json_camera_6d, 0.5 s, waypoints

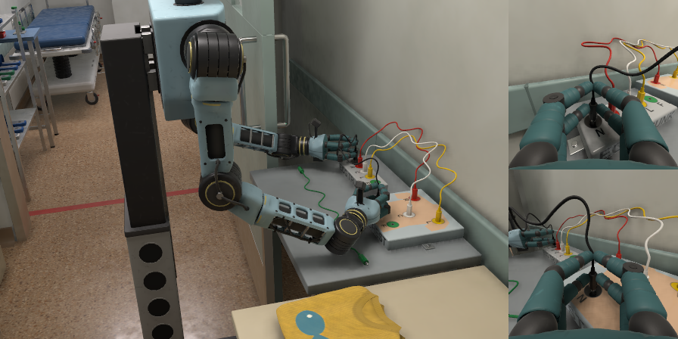R 317 62 1422, 54 -40 74, 84 18 -51, 0, tips 19 -7 131, 19 8 132, -19 11 131, -19 -12 130. L 303 -67 1698, 97 4 -23, -23 44 -87, 0, tips 18 6 132, 19 -8 132, -19 -12 131, -19 12 131. Base. Camera 750, -5 -90 -42
{"right": {"position": [0.317, 0.062, 1.422], "rotation": [-0.071, -0.897, -0.437, 0.841, 0.181, -0.509], "gripper": 0.000, "thumb": [0.019, -0.007, 0.131], "index": [0.019, 0.008, 0.132], "middle": [-0.019, 0.011, 0.131], "ring": [-0.019, -0.012, 0.130]}, "left": {"position": [0.303, -0.067, 1.698], "rotation": [-0.064, -0.898, -0.436, -0.226, 0.439, -0.870], "gripper": 0.000, "thumb": [0.018, 0.006, 0.132], "index": [0.019, -0.008, 0.132], "middle": [-0.019, -0.012, 0.131], "ring": [-0.019, 0.012, 0.131]}, "base": [0.000, 0.000, 0.000]}

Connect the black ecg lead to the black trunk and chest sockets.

{"right": {"position": [0.317, 0.075, 1.428], "rotation": [-0.066, -0.899, -0.434, 0.842, 0.183, -0.508], "gripper": 0.000, "thumb": [0.019, 0.022, 0.113], "index": [0.019, -0.034, 0.099], "middle": [-0.019, -0.027, 0.102], "ring": [-0.019, 0.026, 0.103]}, "left": {"position": [0.303, -0.054, 1.704], "rotation": [-0.049, -0.905, -0.423, -0.226, 0.422, -0.878], "gripper": 0.000, "thumb": [0.019, -0.022, 0.112], "index": [0.019, 0.033, 0.099], "middle": [-0.019, 0.027, 0.102], "ring": [-0.019, -0.027, 0.102]}, "base": [0.001, 0.000, 0.000]}
